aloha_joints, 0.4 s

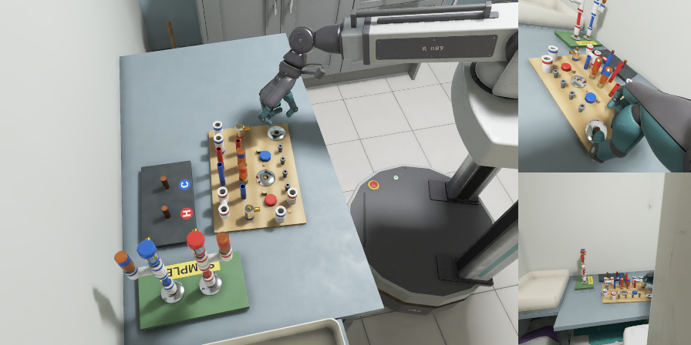R joints 6 77 34 38 -63 -54, 594 64 896, -15 17 -97, 77 63 -1, 27, tips 16 16 107, 16 80 107, 6 36 87, -9 31 78, -19 32 70. Torso joints 702. Base. Camera 535 835 1803, 9 -54 -84, -99 -13 -2
[0.104, 1.349, 0.034, 0.667, -1.099, -0.949, 0.29, 0.016, 0.016, 0.107, 0.016, 0.080, 0.107, 0.006, 0.036, 0.087, -0.009, 0.031, 0.078, -0.019, 0.032, 0.070, 0.702, 0.000, 0.000, 0.000]

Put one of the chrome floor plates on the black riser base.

[0.111, 1.347, 0.034, 0.662, -1.102, -0.953, 0.29, 0.016, 0.016, 0.107, 0.016, 0.080, 0.107, 0.006, 0.037, 0.087, -0.009, 0.031, 0.078, -0.018, 0.032, 0.071, 0.702, 0.000, 0.000, 0.000]
